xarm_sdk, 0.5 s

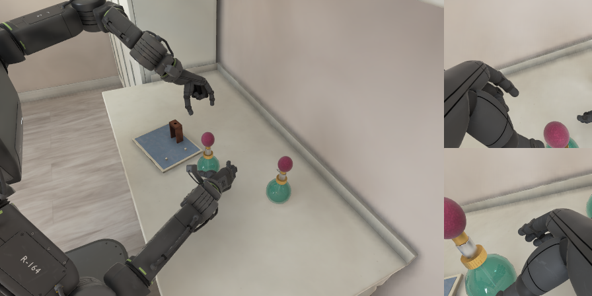R 558 -109 839, 9 88 -47, 100 -9 2, 81, tips 12 -11 103, 18 89 104, 3 89 105, -11 90 103, -23 85 87. L 559 -21 1007, 9 -34 -94, -98 -21 -2, 41, tips 12 -3 104, 13 -75 105, 5 -37 62, -8 -34 55, -18 -33 50. Base. Camera 302 -633 1446, 35 66 -67, 89 -45 2
right.set_servo_cartesian([558.1, -108.9, 838.7, 177.8, -61.7, 86.7])
right.set_gripper_position(850)
right.move_thumb(12.5, -11.0, 103.1)
right.move_index(17.5, 88.9, 104.3)
right.move_middle(3.1, 89.4, 105.1)
right.move_ring(-10.6, 90.4, 102.6)
right.move_little(-23.0, 85.0, 87.3)
left.set_servo_cartesian([559.0, -21.0, 1007.5, -178.8, -20.4, -78.1])
left.set_gripper_position(432)
left.move_thumb(12.5, -2.6, 104.3)
left.move_index(12.7, -75.4, 105.0)
left.move_middle(5.4, -36.9, 62.1)
left.move_ring(-8.1, -33.7, 55.4)
left.move_little(-17.8, -33.2, 49.7)
base.move(0.0, 0.0, 0.0)

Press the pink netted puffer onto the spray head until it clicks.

right.set_servo_cartesian([555.8, -139.9, 862.8, 177.8, -61.8, 86.9])
right.move_thumb(12.4, -11.1, 103.3)
right.move_index(17.7, 88.2, 104.5)
right.move_middle(3.1, 89.5, 105.1)
right.move_ring(-10.5, 90.4, 102.6)
right.move_little(-23.6, 87.5, 85.4)
left.set_servo_cartesian([558.3, -18.6, 1018.2, -179.0, -20.2, -78.1])
left.set_gripper_position(435)
left.move_thumb(12.6, -2.8, 104.4)
left.move_middle(5.5, -37.1, 62.0)
left.move_ring(-8.1, -33.6, 55.4)
left.move_little(-17.3, -33.3, 49.1)
base.move(-0.1, 0.1, 0.0)
